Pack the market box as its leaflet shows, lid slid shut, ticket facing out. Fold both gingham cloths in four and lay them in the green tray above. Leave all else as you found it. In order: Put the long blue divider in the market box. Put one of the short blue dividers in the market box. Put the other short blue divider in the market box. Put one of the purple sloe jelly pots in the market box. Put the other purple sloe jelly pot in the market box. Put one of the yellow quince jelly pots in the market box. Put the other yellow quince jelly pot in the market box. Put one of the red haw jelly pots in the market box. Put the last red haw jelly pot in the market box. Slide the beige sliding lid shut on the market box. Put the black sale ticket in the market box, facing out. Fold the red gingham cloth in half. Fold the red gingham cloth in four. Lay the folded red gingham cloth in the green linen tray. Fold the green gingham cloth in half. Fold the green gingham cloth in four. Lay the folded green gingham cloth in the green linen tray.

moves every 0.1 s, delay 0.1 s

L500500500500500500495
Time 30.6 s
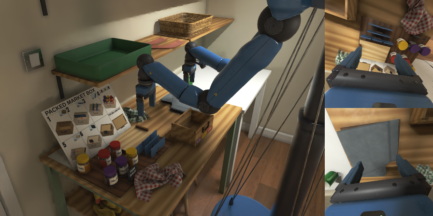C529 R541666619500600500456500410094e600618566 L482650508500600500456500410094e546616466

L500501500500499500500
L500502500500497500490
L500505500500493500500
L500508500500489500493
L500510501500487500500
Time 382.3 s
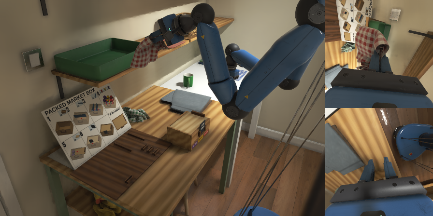C529 R592658581500600500569500427030e646617524 L487562488423546545461411523007e563606443

L496487502
L499493501
hold
hold
hold
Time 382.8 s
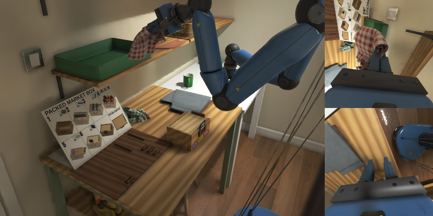C529 R592658581500600500569500427030e646617524 L485555489424546545460411523007e556602447

hold
hold
hold
hold
B504500500
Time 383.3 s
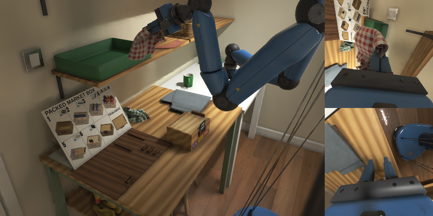C529 R592658581500600500569500427030e646617524 L485555489424546545460411523007e557602447

B509501500
B514501500
B519502500
B524502500
B527502500
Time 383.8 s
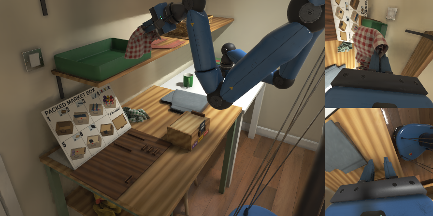C529 R586658584500600500569500427030e640617527 L479555492424546545460411523007e551602450

B529502500
B531503500
B533503501
B534503501
B534503500
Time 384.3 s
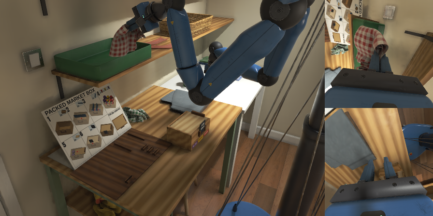C529 R570658592500600500569500427030e625617534 L463555500424546545460411523007e536602457

B533503500
B531503500
B529503500
B525502500
B521501500
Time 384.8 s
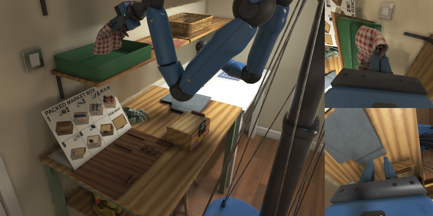C529 R554658599500600500569500427030e609617542 L446556507424547545460412523007e520602464

B517501500
B513501500
B507501500
hold
hold
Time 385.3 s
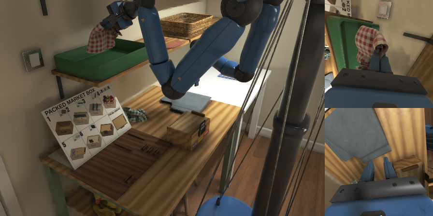C529 R547659603500600500569500427030e601617546 L440556511424547545460412524007e512602468

hold
hold
hold
hold
hold
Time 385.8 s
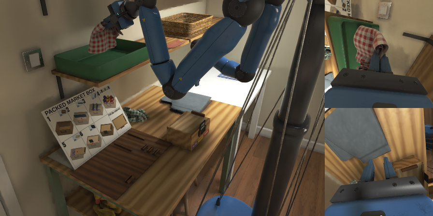C529 R548658602500600500569500427030e601617545 L441555510424546545460411523007e512602468

hold
hold
hold
hold
hold
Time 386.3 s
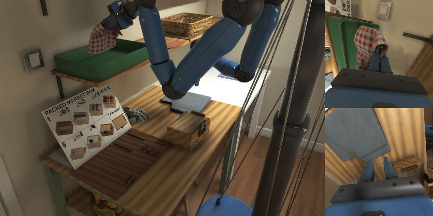C529 R548658602500600500569500427030e601617546 L441555510424546545460411523007e512602468

hold
hold
hold
hold
L497501503
L493503506499500499500
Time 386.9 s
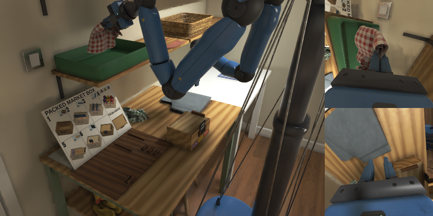C529 R548658602500600500569500427030e601617546 L440555510424546545460411523007e512602468

L486506511498500497500
L480509516498500497500
L475512521498500496500
L473514524497500495500
L473513524497500495500
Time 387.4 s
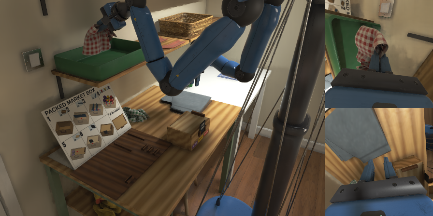C529 R548658602500600500569500427030e601617546 L431560518426552543455414526007e509598471

L473513523497500496500
L475512522497500496500
L477512521497500495500
L478512520497500495500
L478512519497500495500
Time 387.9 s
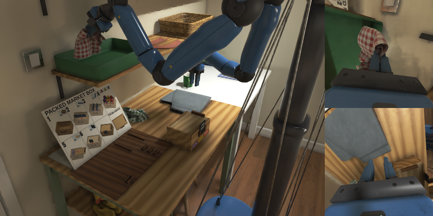C529 R548658602500600500569500427030e601617546 L417567530432561540447421531007e502590477

L480512517497500495500
L482511516498500495500
L484511514498500495500
L486510512497500496500
L489509510497500497500
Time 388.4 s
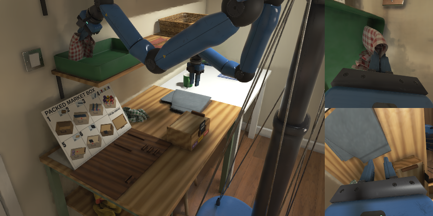C529 R548658602500600500569500427030e601617545 L405575540438570536440428535007e496580482

L492507507498500497500
L495505505
L496502503500500499500
hold
hold
